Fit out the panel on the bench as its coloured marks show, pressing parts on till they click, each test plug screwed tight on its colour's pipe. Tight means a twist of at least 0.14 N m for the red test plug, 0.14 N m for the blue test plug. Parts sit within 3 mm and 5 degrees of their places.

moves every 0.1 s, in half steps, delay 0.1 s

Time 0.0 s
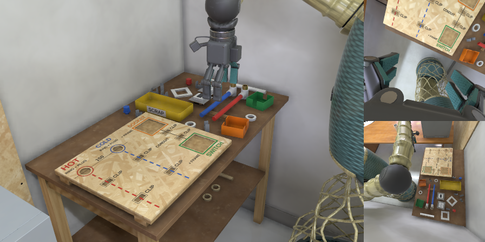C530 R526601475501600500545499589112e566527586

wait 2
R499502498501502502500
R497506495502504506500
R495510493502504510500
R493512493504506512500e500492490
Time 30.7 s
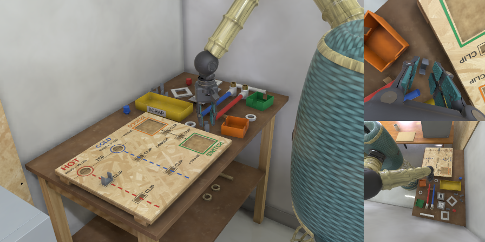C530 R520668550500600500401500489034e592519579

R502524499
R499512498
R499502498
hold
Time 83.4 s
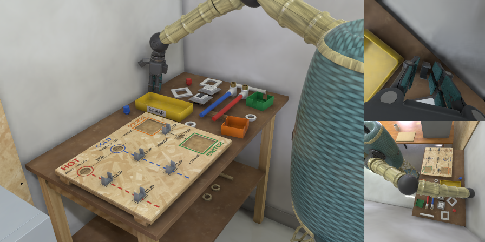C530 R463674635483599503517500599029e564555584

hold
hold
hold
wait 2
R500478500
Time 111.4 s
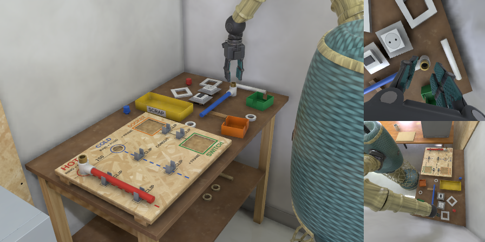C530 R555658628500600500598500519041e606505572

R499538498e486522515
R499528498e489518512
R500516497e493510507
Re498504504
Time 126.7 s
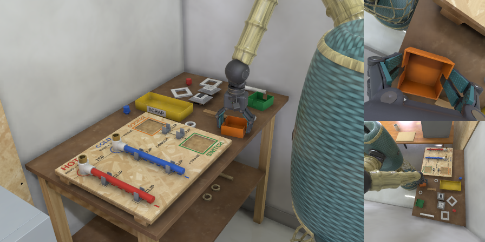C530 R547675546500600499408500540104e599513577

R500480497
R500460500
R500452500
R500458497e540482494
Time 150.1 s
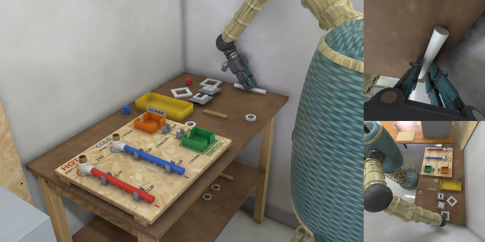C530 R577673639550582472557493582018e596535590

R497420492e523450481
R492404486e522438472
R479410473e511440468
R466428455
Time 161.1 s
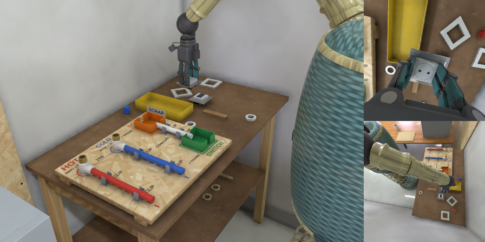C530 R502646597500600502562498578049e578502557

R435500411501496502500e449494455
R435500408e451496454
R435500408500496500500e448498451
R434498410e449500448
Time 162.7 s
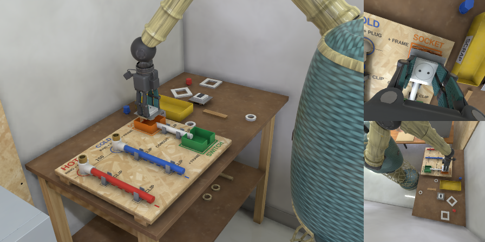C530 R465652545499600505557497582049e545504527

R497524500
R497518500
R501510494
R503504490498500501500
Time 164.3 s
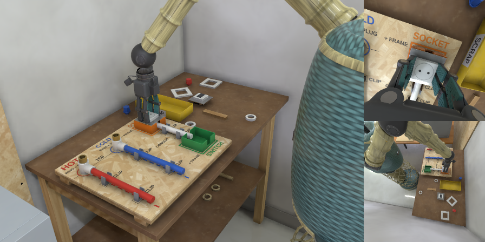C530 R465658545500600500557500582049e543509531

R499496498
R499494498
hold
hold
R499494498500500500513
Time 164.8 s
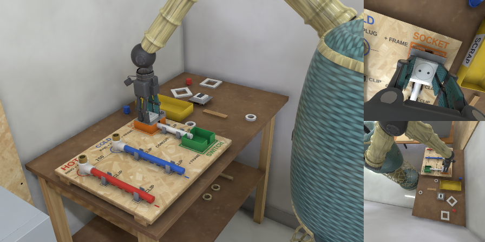C530 R465658545500600500557500582049e543509531

hold
hold
hold
R502490503
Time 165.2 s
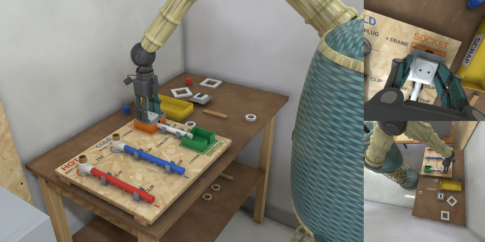C530 R465657545500600500557500582062e543509531

R505472504
R514454517
R531448537e549470524
R546456558500500500506
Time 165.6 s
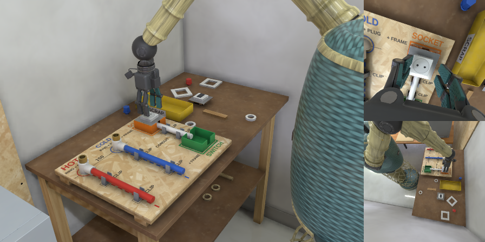C530 R468649549500600500557500582062e550503533

R559474573
R564490580
R565498582
R567500585
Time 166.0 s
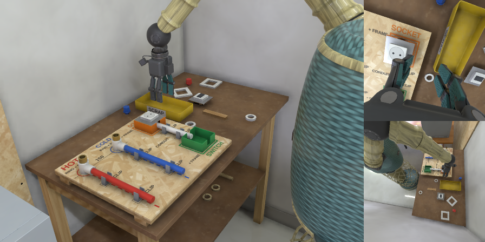C530 R480645564499600500557500582062e559501540

R569500584e556500551
R566500580500502500500e557504550
R566500583e554504545
R565500582e553506544
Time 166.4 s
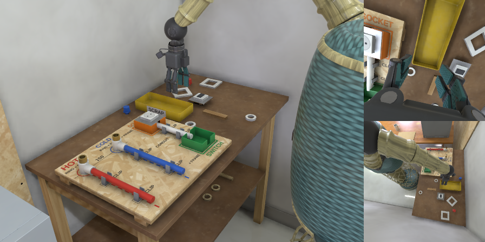C530 R494646582499600500557501582068e571501552

R565498582e553506541
R566506580e550512540
R565516579e544518542
R556538568500500497500e527528542
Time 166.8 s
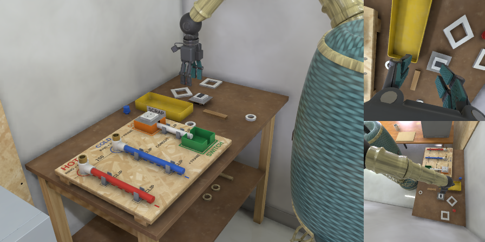C530 R508646600499600500558501582068e584502561

R540560550
R524566530
R509552513
R502530503
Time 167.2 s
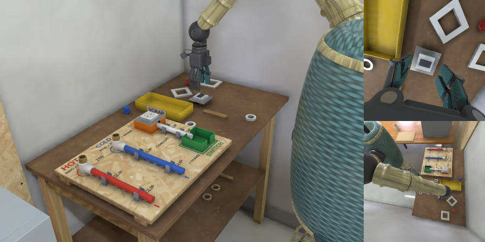C530 R516659610500600499557500582068e586510570

R502512499
hold
hold
hold
R499510498
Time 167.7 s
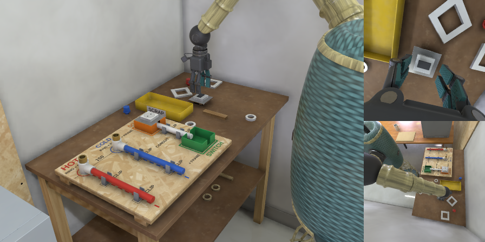C530 R516661610500600500558500582068e585512571

R499524498500502500500
R500536497
R500538500
R500532500
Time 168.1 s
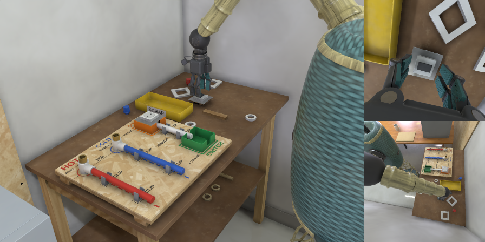C530 R516666610500600500558500581068e582515572

R502522499
R499510498
R499502498
hold
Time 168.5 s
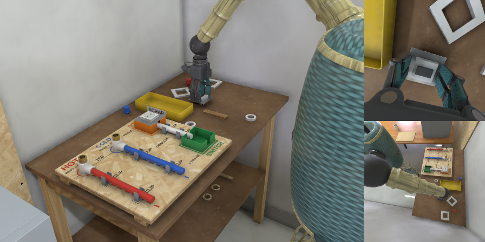C530 R516671610500600500558500581068e580518573

R500500500500500500474
hold
hold
hold
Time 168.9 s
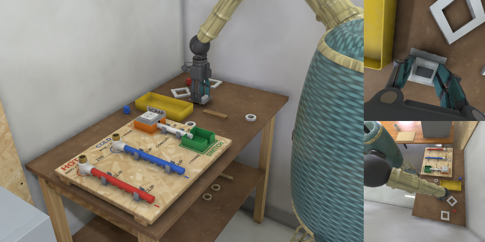C530 R516671610500600500558500581049e580518573

hold
hold
R500478500500500500490
R500452497
R500422493500498500500e536456482
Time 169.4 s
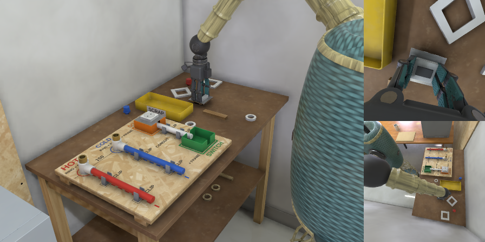C530 R516670610500600500558500581049e581517573

R500406486500494500500e544448476
R497408465500484500500e542444470
R497424443500474500500e537448469
R495454427500468500500e523462474
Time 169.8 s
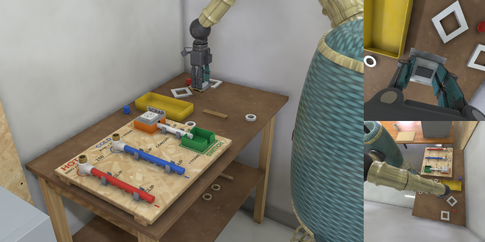C530 R516650605499600500551500586049e591503566

R493480421500464500500e513476481
R492496420500462500500
R492500420498462501500
R495500420498462501500
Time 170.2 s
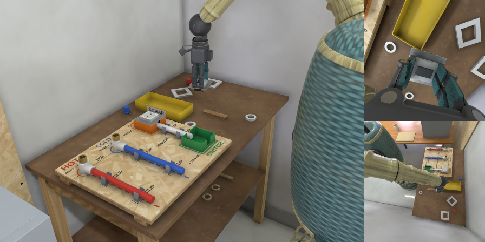C530 R515646590499600501529500596049e593499562

R495500420498462501500
R493500421498464501500
R492500420500462500500
R492498420500462500500
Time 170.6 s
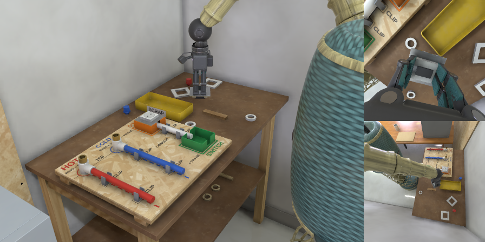C530 R514646573498600500501500600049e592496559

R494498419500462503500e496494491
R495500420500464503500e494494492
R495500420498464501500e489494488
R492500420500462500500e485496486
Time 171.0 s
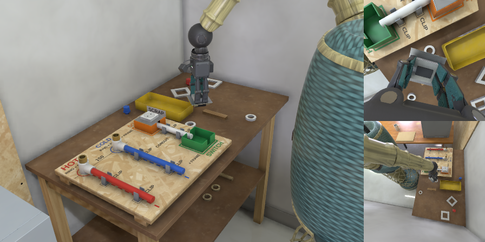C530 R513646556497600500473499596049e590494555

R492500420501462502500
R494500419501462502500
R494500419498462501500
R492500420498462501500
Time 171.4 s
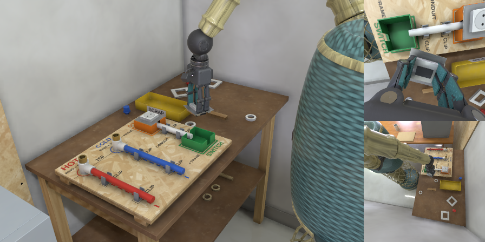C530 R512646538496600500447498585049e585492550

R493502421501464502500
R495508423501464502500
R494516429501468502500e464506484
R494526450498476501500e462512488
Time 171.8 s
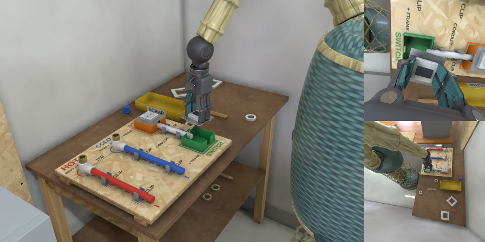C530 R510647521495600499425497567049e579491544

R499530474498486501500e465512488
R500520490
hold
hold
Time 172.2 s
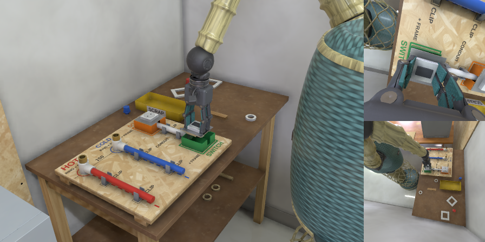C530 R510652514495600498418497557049e572493542

R502508496
R501516494
R499514496500498500500
R500508497
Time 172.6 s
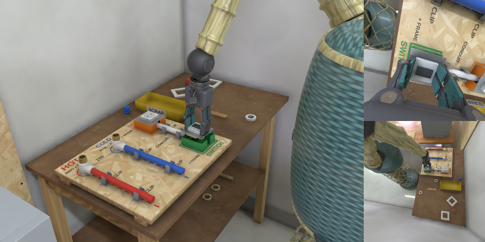C530 R510654513494600498418496557049e570493541

R503510500
R503510500
R504508499
R508504501
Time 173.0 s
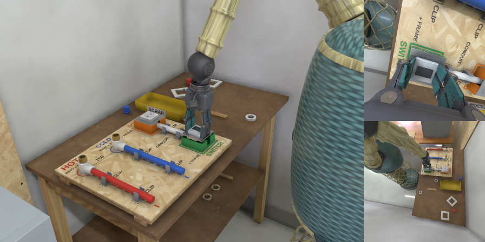C530 R510656513494600498418497557049e568494540

R507504503501500494500
R500510500500502490500
R497518500500502490500
R496520498
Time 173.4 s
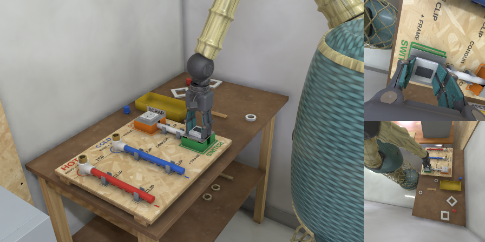C530 R511657513498600498418499557049e567495541

R499528498
R499536498
R499536498
hold
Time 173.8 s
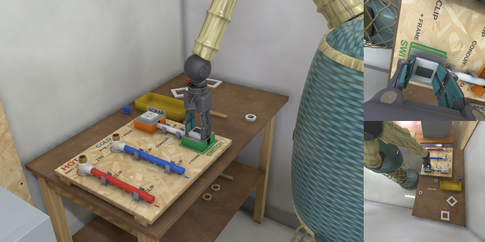C530 R511658513500600499418500557049e565496541

hold
R500522500
R500510500500500500500
R500500500
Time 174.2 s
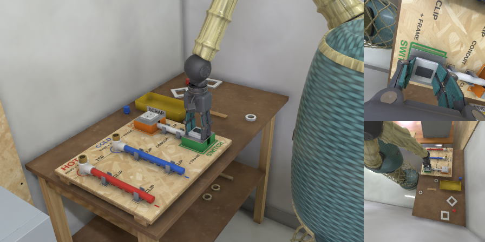C530 R511658513500600499418500557049e565496541

R499494498
hold
hold
R499494498500500500513
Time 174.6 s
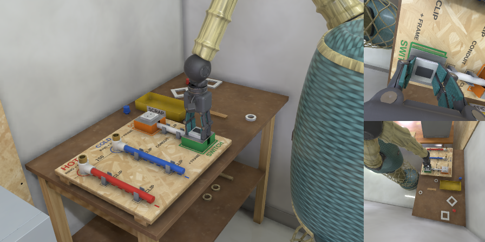C530 R511658513500600499418500557049e565496541

hold
hold
hold
R501490504
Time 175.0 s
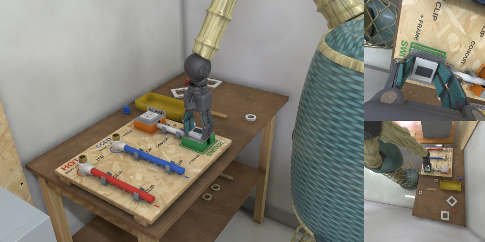C530 R511657513500600499418500557062e566496541

R499470513500502500500e534494520
R497460534500506500540e553494536
R492460569500512500540e562502549
R488472594500516500540e558512557
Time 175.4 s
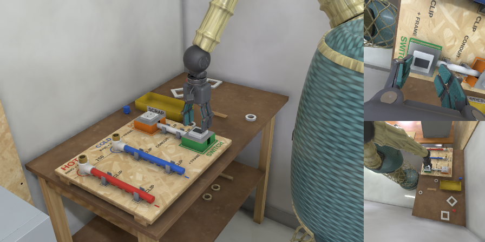C530 R510650518500600499420500560065e573495545

R487488607500516500531
R488498609500518500500
R487500610502518499500
R487500610502518499500
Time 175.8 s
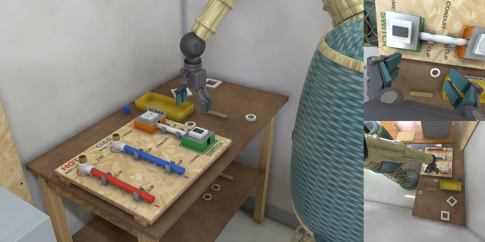C530 R507648542499600499428501570104e584498557

R486500608502518499500
R485500611503518500500e523530540
R487500610503518500500e520534539
R487500610500518500500e514532534
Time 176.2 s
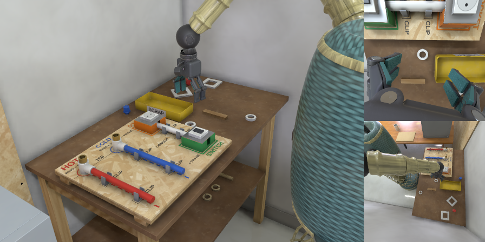C530 R503648569500600499439501580104e591507569

R486500608500518500500e509530530
R486500608503516500500e505532528
R486498608503516500500e501532526
R486498608503518500500e498536526
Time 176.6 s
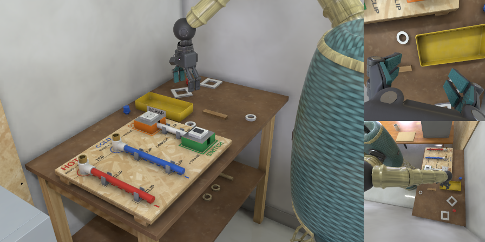C530 R500648593500600499450501587104e592514576

R486500608503518500500
R486500608503518500500
R484498609501518502500
R485510604501516502500
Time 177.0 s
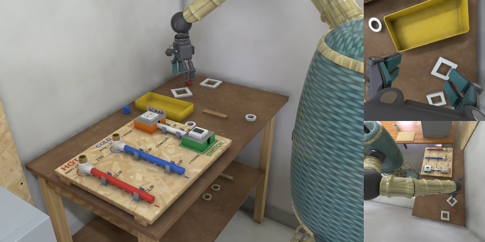C530 R497648614500600499461501592104e591521580

R487530600502516499500
R487556582502514499500
R489578554503508500500e469566522
R495580528504504502500
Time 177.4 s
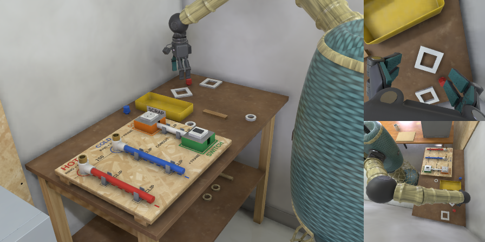C530 R495657634501600499472502596104e586533585

R499562508
R499536498
R498514494
hold
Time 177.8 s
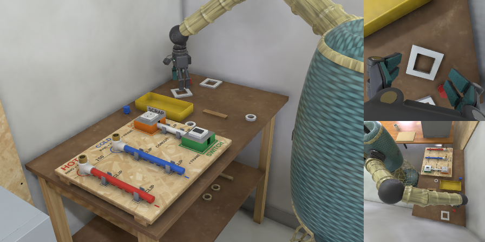C530 R494668636500600500473500596104e582542588

R499498498500500500500
hold
hold
R499512498
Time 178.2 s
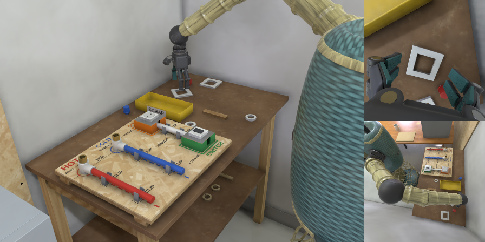C530 R494668636500600500473500596104e581542588

R499524498
R499534498
R499538498
R499532498
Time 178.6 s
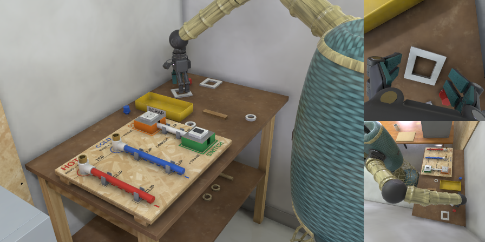C530 R494674636500600500473500596104e580545588

R499522498
R499512498
hold
hold
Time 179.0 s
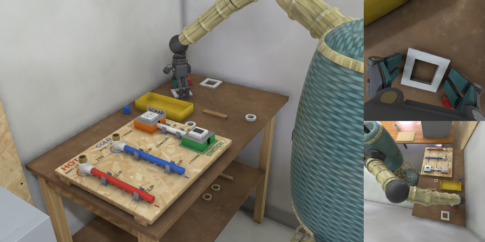C530 R494679636500600500473500596104e578548589

R500496500500500500474
hold
hold
hold
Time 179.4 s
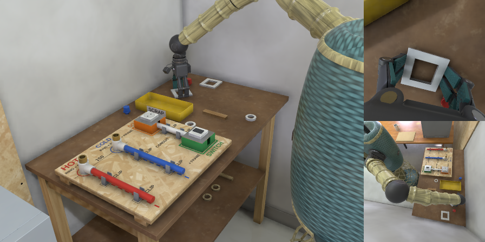C530 R494678636500600500473500596085e578548589

hold
hold
R500478497500500500490
R500452497
R499420496500502500500e524456493
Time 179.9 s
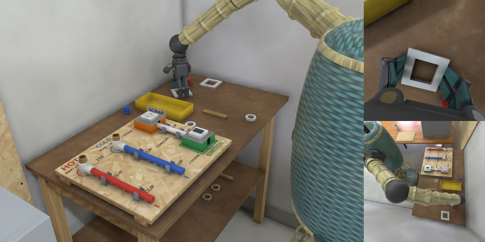C530 R494677636500600500473500596085e579547589

R498402487500504500500e524446488
R489400466500508500500e517434476
R481414442502516499500e503430466
R473444416502522499500
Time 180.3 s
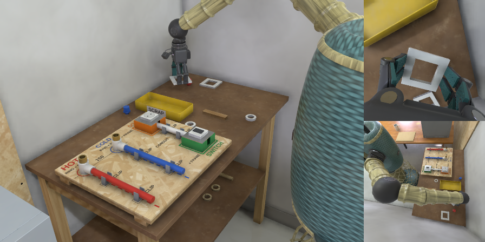C530 R493656631499600500478500597085e583531583

R468470400502526499500
R467490394500528500500
R466498392501530502500
R466500392501530502500
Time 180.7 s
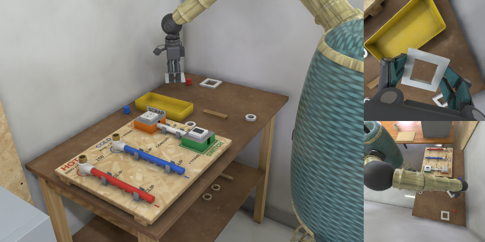C530 R487650613500600502495498600085e578522575

R467498391500528500500e454464442
R464498391500528500500e456468441
R466500392501528502500
R466500392500530503500
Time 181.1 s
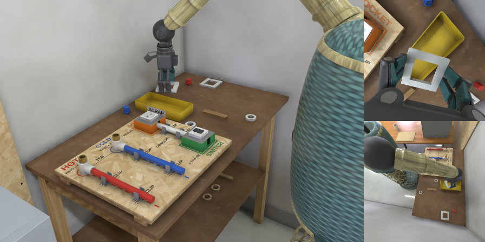C530 R479650586499600503520497598085e564511557

R466498392500530503500
R466498392501528502500
R466500392501528502500
R467502394501528502500
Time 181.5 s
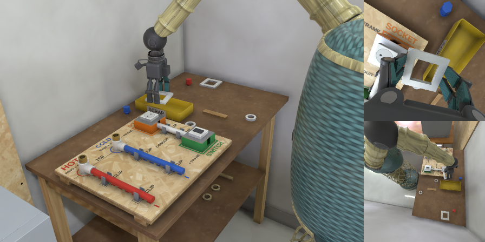C530 R473650566499600504539497592085e555506544

R470506401501526502500e456488428
R476512428500518503500e468498451
R487516458498512501500e476504470
R495512482e489506488
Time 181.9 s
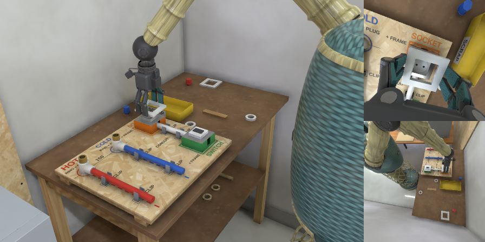C530 R466651546498600505555496583085e546504528

R498504494e497502500
hold
hold
R498504504
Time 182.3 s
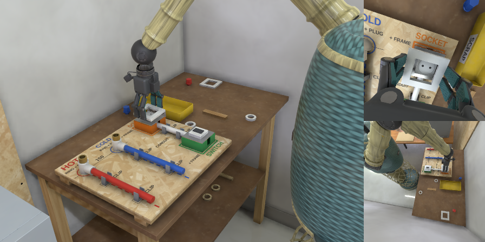C530 R466653543499600505557497582085e544504526

R496508508
R497510507500500497500
R500508503
R502508499500500500500
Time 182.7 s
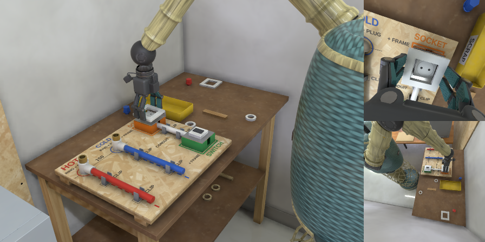C530 R465655545499600504557497582085e543506527

R500508500
R499506506
R497504510
R499506508494500499500
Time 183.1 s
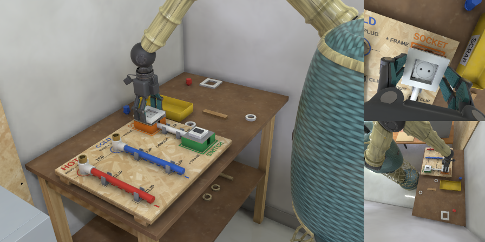C530 R465656545499600504557497582085e542507528

R501510504489500498500
R498516501490500500500
R500520497
R500520497
